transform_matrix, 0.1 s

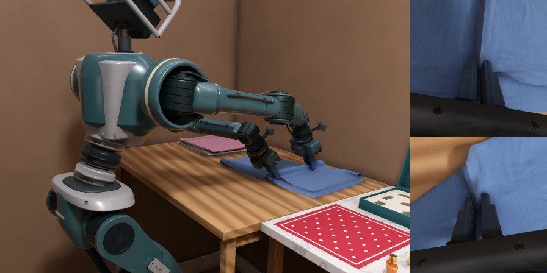R 698 -198 780, 43 -5 -90, -14 -99 -1, 9. L 515 -173 780, 62 -8 -78, -14 -99 0, 7. Base. Camera -562 -1023 1227, 64 73 -23, 75 -66 2
right matrix: 0.893 -0.140 0.428 0.698 -0.132 -0.990 -0.048 -0.198 0.430 -0.013 -0.903 0.780; gripper: 0.009
left matrix: 0.775 -0.135 0.617 0.515 -0.106 -0.991 -0.083 -0.173 0.623 -0.001 -0.782 0.780; gripper: 0.007
base: 0.000 0.000 0.000

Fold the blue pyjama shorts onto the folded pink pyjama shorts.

right matrix: 0.896 -0.141 0.421 0.698 -0.136 -0.990 -0.041 -0.199 0.423 -0.020 -0.906 0.787; gripper: 0.005
left matrix: 0.788 -0.135 0.601 0.515 -0.110 -0.991 -0.079 -0.171 0.606 -0.004 -0.796 0.786; gripper: 0.005
